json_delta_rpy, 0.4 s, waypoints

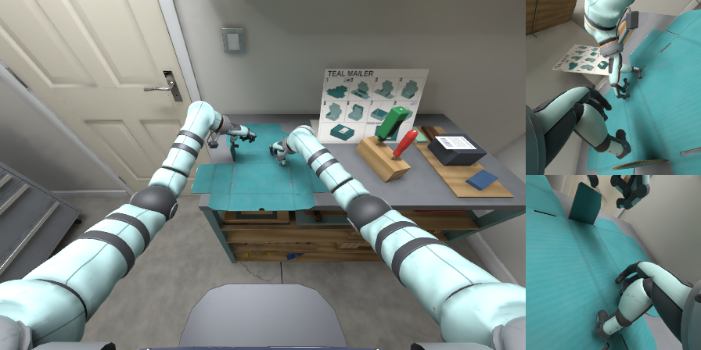R 633 -56 5, -3 6 -100, 88 48 0, 37, tips 13 5 94, 12 73 95, 5 37 62. L 638 74 86, 18 -9 -98, -32 94 -14, 26, tips 13 -13 91, 13 -66 91, 5 -37 62. Base. Head 0 46. Camera 115 0 544, 63 0 -78, 0 -100 0

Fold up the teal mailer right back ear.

{"right": {"position": {"x": 0.8, "y": -7.3, "z": 3.4}, "rotation": {"roll": -0.3, "pitch": 0.4, "yaw": -0.6}, "grip": 0.36, "thumb": {"thumb_x": 1.2, "thumb_y": 6.0, "thumb_z": -3.0}, "index": {"index_x": 0.1, "index_y": -5.0, "index_z": -4.0}, "middle": {"middle_x": 0.0, "middle_y": 0.5, "middle_z": 0.2}}, "left": {"position": {"x": -1.5, "y": -5.4, "z": -8.9}, "rotation": {"roll": 1.0, "pitch": 3.8, "yaw": 8.3}, "grip": 0.42, "thumb": {"thumb_x": -0.5, "thumb_y": 6.0, "thumb_z": 2.5}, "index": {"index_x": -0.5, "index_y": -6.5, "index_z": 4.0}, "middle": {"middle_x": 0.0, "middle_y": 0.0, "middle_z": 0.1}}, "base": {"forward": -0.2, "left": 0.6, "turn_left": 0.0}, "head": {"pan": 0.9, "tilt": 0.0}}
